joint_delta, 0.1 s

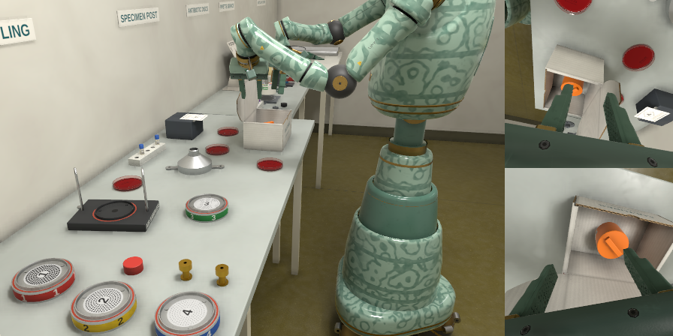R joints 57 22 -66 92 91 -113 71, 473 -80 188, 10 7 -99, -43 90 2, 84. L joints 37 6 0 87 99 -153 -7, 507 187 225, 4 -43 -90, 100 9 0, 40. Torso joints 451. Base. Camera 197 1453 523, 22 -89 -39, -97 -23 -1

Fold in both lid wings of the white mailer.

R469603555583513549239494 L500500500500499500500500 B500500500
